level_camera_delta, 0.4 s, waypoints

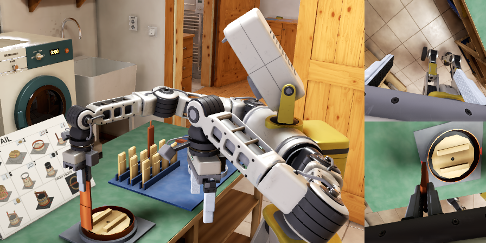R -267 608 1107, 0 100 -1, 51 1 86, 9. L 53 488 827, 0 100 0, -19 0 98, 110. Base. Camera 1638, 1 34 94, 100 -2 0

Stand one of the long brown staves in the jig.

R509513518500500500491 L500500500 B500500500
